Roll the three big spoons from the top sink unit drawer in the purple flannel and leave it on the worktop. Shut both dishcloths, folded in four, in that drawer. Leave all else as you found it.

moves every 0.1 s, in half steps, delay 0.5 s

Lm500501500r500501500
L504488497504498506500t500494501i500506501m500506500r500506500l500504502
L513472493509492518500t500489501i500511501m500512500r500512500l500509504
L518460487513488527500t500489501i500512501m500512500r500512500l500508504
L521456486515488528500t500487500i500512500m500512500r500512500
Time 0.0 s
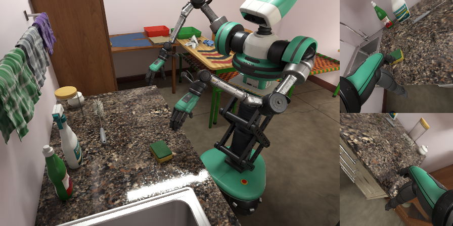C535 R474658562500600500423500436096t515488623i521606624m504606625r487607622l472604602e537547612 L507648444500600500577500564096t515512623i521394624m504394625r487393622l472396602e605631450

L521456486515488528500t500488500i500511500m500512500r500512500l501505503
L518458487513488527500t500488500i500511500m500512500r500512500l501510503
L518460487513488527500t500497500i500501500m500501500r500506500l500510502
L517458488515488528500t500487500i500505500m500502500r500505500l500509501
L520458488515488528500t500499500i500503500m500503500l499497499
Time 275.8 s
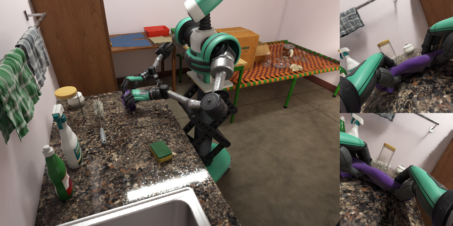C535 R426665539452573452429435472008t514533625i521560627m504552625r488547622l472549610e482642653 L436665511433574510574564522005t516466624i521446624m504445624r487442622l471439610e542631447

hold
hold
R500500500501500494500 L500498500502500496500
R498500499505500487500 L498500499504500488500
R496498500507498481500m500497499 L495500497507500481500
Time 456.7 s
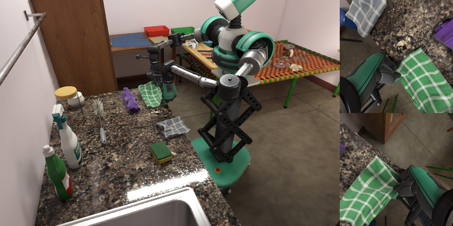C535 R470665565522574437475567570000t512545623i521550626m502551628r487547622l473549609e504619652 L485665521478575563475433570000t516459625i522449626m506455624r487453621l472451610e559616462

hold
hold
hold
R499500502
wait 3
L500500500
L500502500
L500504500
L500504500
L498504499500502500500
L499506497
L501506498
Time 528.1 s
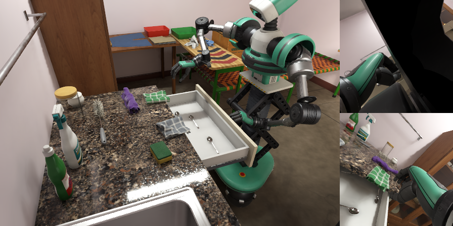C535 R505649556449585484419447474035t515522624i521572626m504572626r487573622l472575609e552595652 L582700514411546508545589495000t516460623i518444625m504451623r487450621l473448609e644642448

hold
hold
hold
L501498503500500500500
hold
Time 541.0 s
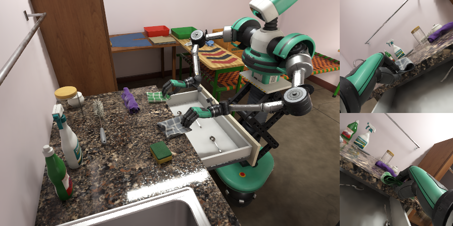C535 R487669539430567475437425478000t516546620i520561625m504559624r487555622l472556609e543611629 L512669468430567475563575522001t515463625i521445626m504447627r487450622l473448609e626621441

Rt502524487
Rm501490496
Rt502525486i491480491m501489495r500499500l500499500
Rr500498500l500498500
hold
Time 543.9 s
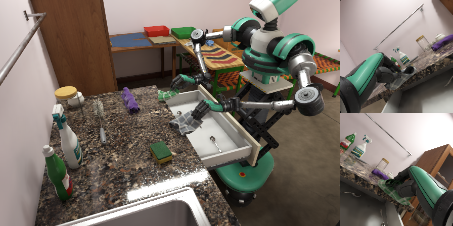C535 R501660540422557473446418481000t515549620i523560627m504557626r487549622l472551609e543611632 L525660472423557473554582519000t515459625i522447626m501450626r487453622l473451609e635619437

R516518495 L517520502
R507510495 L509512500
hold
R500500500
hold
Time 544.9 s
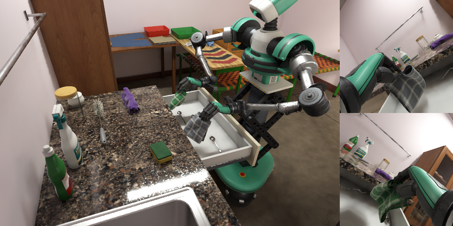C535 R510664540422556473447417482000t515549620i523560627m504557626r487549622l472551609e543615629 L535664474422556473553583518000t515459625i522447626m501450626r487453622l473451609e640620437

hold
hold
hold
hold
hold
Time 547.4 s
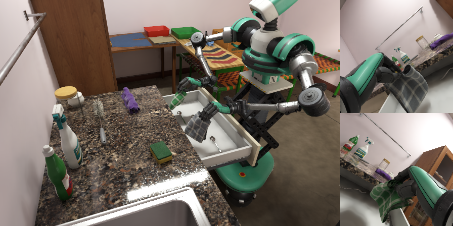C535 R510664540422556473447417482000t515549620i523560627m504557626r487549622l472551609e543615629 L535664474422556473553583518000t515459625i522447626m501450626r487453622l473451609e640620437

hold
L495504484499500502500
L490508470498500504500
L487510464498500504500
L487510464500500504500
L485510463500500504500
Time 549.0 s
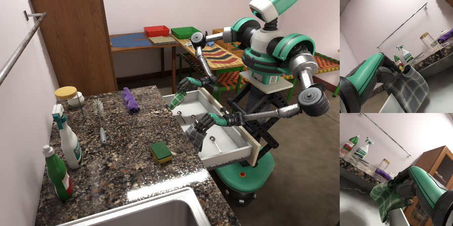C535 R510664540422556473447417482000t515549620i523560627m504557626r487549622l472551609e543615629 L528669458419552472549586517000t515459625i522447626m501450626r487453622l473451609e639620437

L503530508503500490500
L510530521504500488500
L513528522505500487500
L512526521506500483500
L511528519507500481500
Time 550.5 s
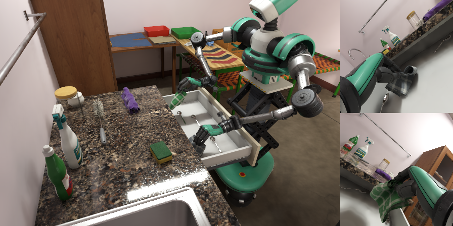C535 R510664540422556473447417482000t515549620i523560627m504557626r487549622l472551609e543615629 L528692459440577479573564525000t515459625i522447626m501450626r487453622l473451609e635622438

hold
hold
L497486496493500505500
L494474495486502511500
L494470495481502515500
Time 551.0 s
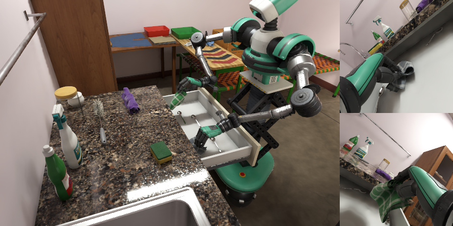C535 R510664540422556473447417482000t515549620i523560627m504557626r487549622l472551609e543615629 L530698462451585483581552528000t515459625i522447626m501450626r487453622l473451609e633622438

L493470496481502515500
L493470496481500515500
L494470495479500514500
L494474495479502512500
L492478494478504509500e493496501
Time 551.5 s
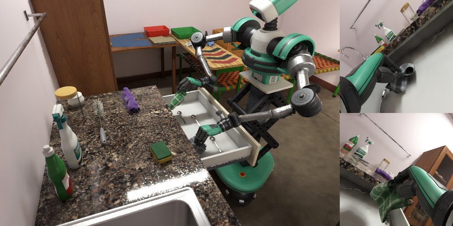C535 R510664540422556473447417482000t515549620i523560627m504557626r487549622l472551609e543615629 L529694461447582478578558524000t515459625i522447626m501450626r487453622l473451609e633622438

L492480494477504506500e491494500
L494480495477504506500
L494482495479504507500
L492480494478504509500
L492482494477504506500
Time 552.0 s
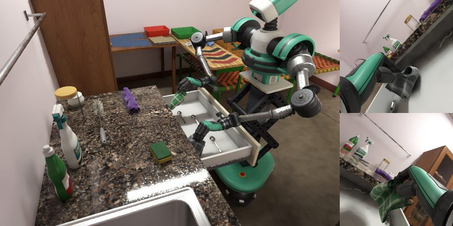C535 R510664540422556473447417482000t515549620i523560627m504557626r487549622l472551609e543615629 L527686459437569465571570511000t515459625i522447626m501450626r487453622l473451609e633622439

L493482496477506506500
L491482496476506504500
L491482496477504502500
L491482496478504500500
L491484496478504500500
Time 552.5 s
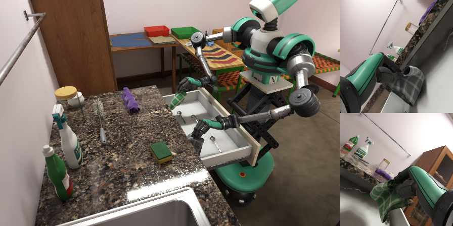C535 R510664540422556473447417482000t515549620i523560627m504557626r487549622l472551609e543615629 L525681457432558455566575495000t515459625i522447626m501450626r487453622l473451609e632622439

L495490497
L498496499496502500500
L500498500
hold
hold
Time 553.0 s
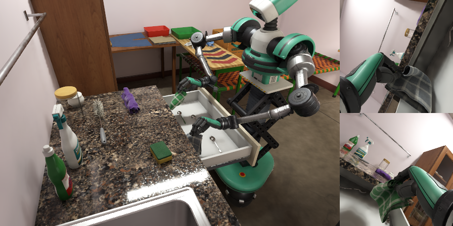C535 R510664540422556473447417482000t515549620i523560627m504557626r487549622l472551609e543615629 L522676455428544446564573474000t515459625i522447626m501450626r487453622l473451609e631621439

hold
hold
hold
hold
hold
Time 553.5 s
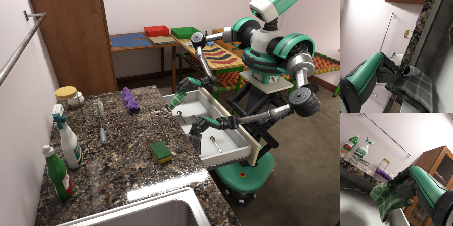C535 R510664540422556473447417482000t515549620i523560627m504557626r487549622l472551609e543615629 L521675455427542445563572471000t515459625i522447626m501450626r487453622l473451609e631621439

hold
hold
hold
hold
hold
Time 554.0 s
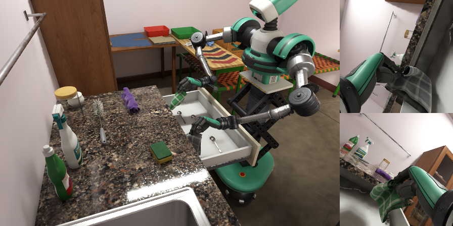C535 R510664540422556473447417482000t515549620i523560627m504557626r487549622l472551609e543615629 L521675455427542445563572471000t515459625i522447626m501450626r487453622l473451609e631621439

hold
hold
hold
hold
hold
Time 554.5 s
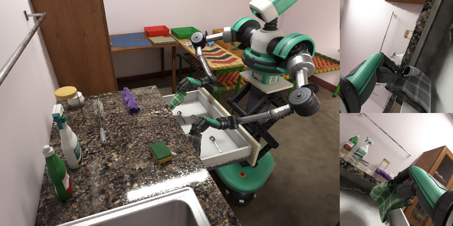C535 R510664540422556473447417482000t515549620i523560627m504557626r487549622l472551609e543615629 L521675455427542445563572471000t515459625i522447626m501450626r487453622l473451609e631621439

hold
hold
hold
hold
hold
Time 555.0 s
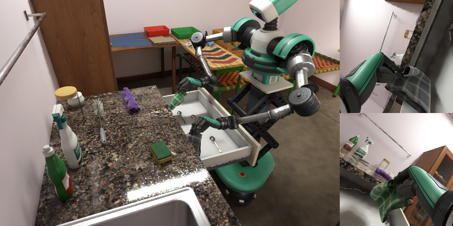C535 R510664540422556473447417482000t515549620i523560627m504557626r487549622l472551609e543615629 L521675455427542445563572471000t515459625i522447626m501450626r487453622l473451609e631621439

hold
hold
hold
hold
L501508507498498499500
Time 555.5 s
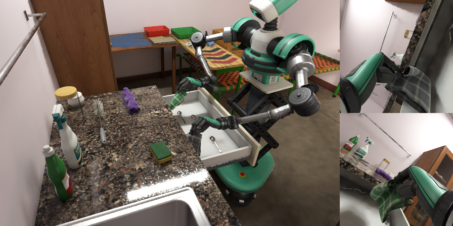C535 R510664540422556473447417482000t515549620i523560627m504557626r487549622l472551609e543615629 L521675455427542445563572471000t515459625i522447626m501450626r487453622l473451609e631621439

L500516513499496497500
L500522518502496496500
L501522516503496495500e483508507
L501522516504496493500
L501520516504494491500
L504520515506492492500
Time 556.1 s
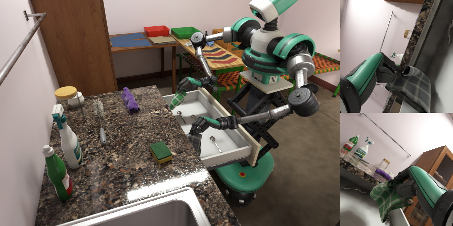C535 R510664540422556473447417482000t515549620i523560627m504557626r487549622l472551609e543615629 L521675455428542445564571471000t515459625i522447626m501450626r487453622l473451609e631621439

L504522513507492490500
L506522510508492488500
L506520510510492489500
L509522509512492490500
L507520508510492489500
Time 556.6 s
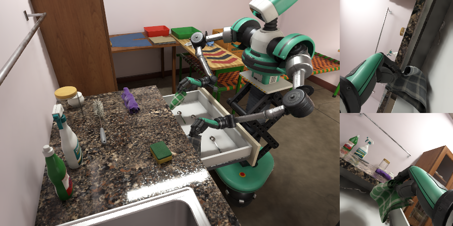C535 R510664540422556473447417482000t515549620i523560627m504557626r487549622l472551609e543615629 L522681460433547443569568475000t515459625i522447626m501450626r487453622l473451609e627624441

L506514505506494492500
hold
hold
hold
hold
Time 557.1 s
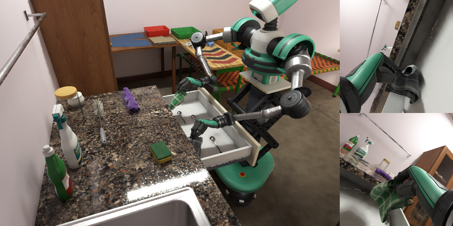C535 R510664540422556473447417482000t515549620i523560627m504557626r487549622l472551609e543615629 L524688463443559443577563487000t515459625i522447626m501450626r487453622l473451609e626626442

L507502504509496496500
L513506509515494492500
L516508513519492489500
L516510513519492489500
L515510510521492490500
L513510506521494490500
L513510506521494490500e505488494
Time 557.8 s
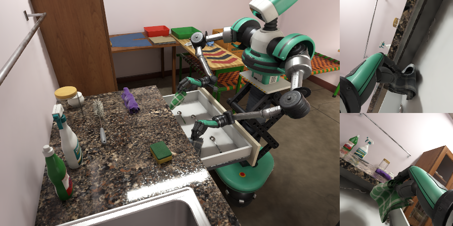C535 R510664540422556473447417482000t515549620i523560627m504557626r487549622l472551609e543615629 L525690463446563444579560492000t515459625i522447626m501450626r487453622l473451609e625627443

L513510506521494490500e505488494
L512510504522494491500e507490495
L512512504522496491500
L512512504521498493500
L510514503523498494500
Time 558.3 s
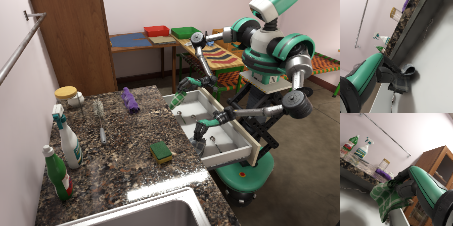C535 R510664540422556473447417482000t515549620i523560627m504557626r487549622l472551609e543615629 L529693466456577453585553508000t515459625i522447626m501450626r487453622l473451609e627626442

L510514503522498496500
L509514500524498496500
L509518500523498498500
L507518499522498500500
L504510500513500500500
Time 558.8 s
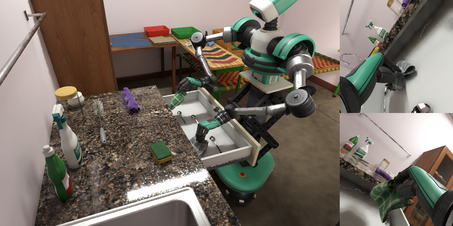C535 R510664540422556473447417482000t515549620i523560627m504557626r487549622l472551609e543615629 L532697468464587466588544520000t515458625i522447626m501450626r487453622l473451609e629624440

L503502499
hold
hold
L502500501t506460478
L504500502t504472486i498516493m503506495r500495501l498495501
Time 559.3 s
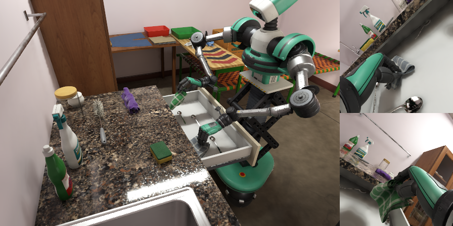C535 R510664540422556473447417482000t515549620i523560627m504557626r487549622l472551609e543615629 L535702469467594487589535530000t515458625i522447626m501450626r487453622l473451609e633623439

L505500503t501496496i499496499m502492498r500489500l498488501
L507500504503500499500t500515499i499491498m501484500r499481500l499482500
L507500504t499519500i496482500m501487499r500486500
L508500502500500500500t500521501i497484499m501486500r501491499
L508498502t500509501i499492500m501494500r501494500l501494499
L508498502t500501500
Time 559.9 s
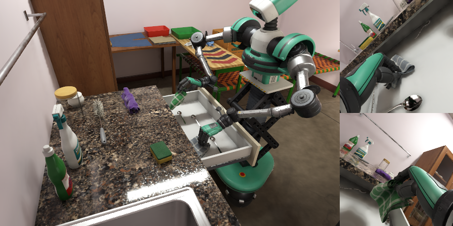C535 R510664540422556473447417482000t515549620i523560627m504557626r487549622l472551609e543615629 L536702469467594488589535531000t515458625i523447626m502450626r487452622l473451609e634623439

L507496504m500501500
L507494504m500501500l500499500
L512492504
L514488503
L513484505
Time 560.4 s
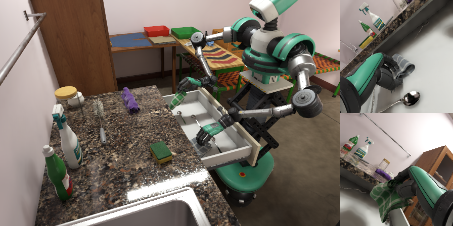C535 R510664540422556473447417482000t515549620i523560627m504557626r487549622l472551609e543615629 L537702470468594489589534531031t515477624i521430625m504431625r488434621l472432609e635623439

L512476504
L511468501
L510458498e514474489
L508446493e517468488
L505434489e524464488
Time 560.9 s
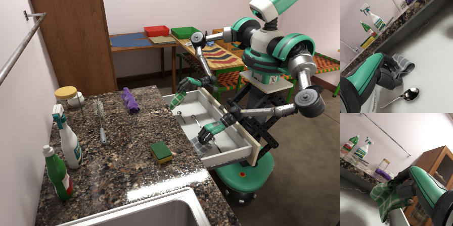C535 R510664540422556473447417482000t515549620i523560627m504557626r487549622l472551609e543615629 L540700471468594489589534531029t515475624i521431625m504432625r488431622l472429609e637622438

L502422483
L500416478
L500420478
L501428480
L500448487
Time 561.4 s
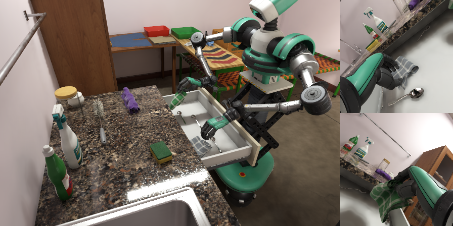C535 R510664540422556473447417482000t515549620i523560627m504557626r487549622l472551609e543615629 L543693471468594489589534531029t515475624i521431625m504432625r488431622l472429609e641616436

L500468491
L500484496
L498494499
hold
hold
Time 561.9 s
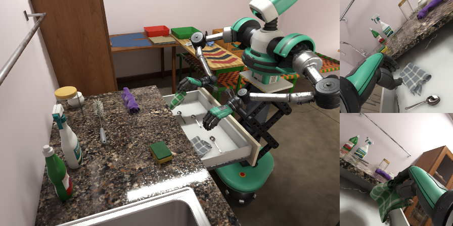C535 R510664540422556473447417482000t515549620i523560627m504557626r487549622l472551609e543615629 L543671465468594489589534531029t515475624i521431625m504432625r488431622l472429609e649607433

R498504481508500506500
R495510462515500510500
R494512450519498512500
R492510449521498513500e494506445
R493510452521500513500e495504444
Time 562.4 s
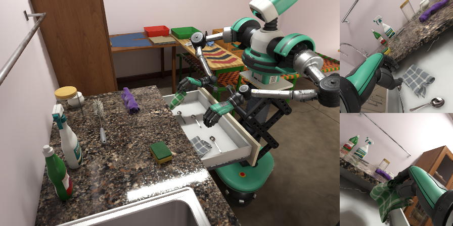C535 R510664540422556473447417482000t515549620i523560627m504557626r487549622l472551609e543615629 L543666464468594489589534531029t515475624i521431625m504432625r488431622l472429609e651606433

R492512453519500512500e498504445
R492512453519498512500e501506449
R493512452520498510500e503506450
R497516453518500509500e505510449
R497516453516500508500
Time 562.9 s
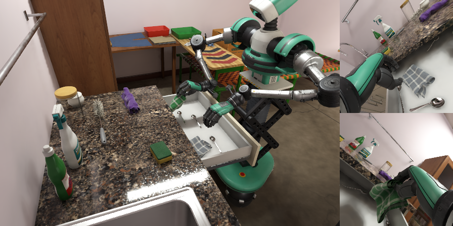C535 R509666531418553479453417471000t515549620i523560627m504557626r487549622l472551609e542617619 L543666464468594489589534531029t515475624i521431625m504432625r488431622l472429609e651606433

R497518453517500506500
R498518454517498506500
R498516454516498508500e517528466
R498516454516498508500e521538472
R497518453516500508500e523536471
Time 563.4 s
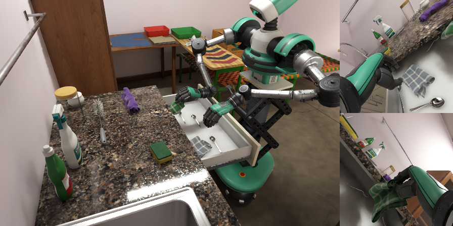C535 R506670519413548488461419456000t515549620i523560627m504557626r487549622l472551609e542619605 L543666464468594489589534531029t515475624i521431625m504432625r488431622l472429609e651606433

R497516456516500508500
R498510472512498504500
hold
R500500500500500500500
hold
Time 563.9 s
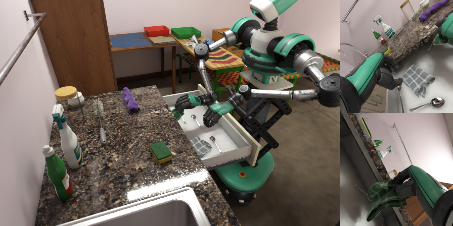C535 R505675507410544495467424444000t515549620i523560627m504557626r487549622l472551609e546625594 L543666464468594489589534531029t515475624i521431625m504432625r488431622l472429609e651606433

R502498501
hold
hold
hold
hold
